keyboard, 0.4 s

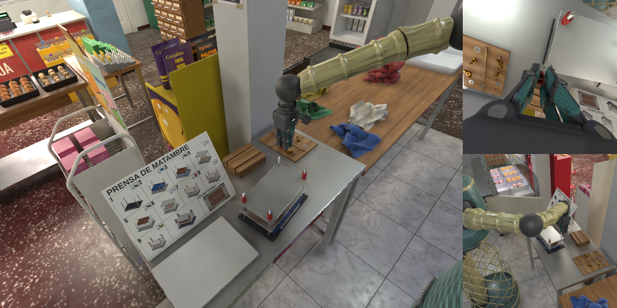R 154 645 730, 1 100 -1, -71 0 -71, 12. Base. Camera 1722, -5 69 73, 100 8 0

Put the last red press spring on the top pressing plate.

> a17 f7 s22 e3 x12
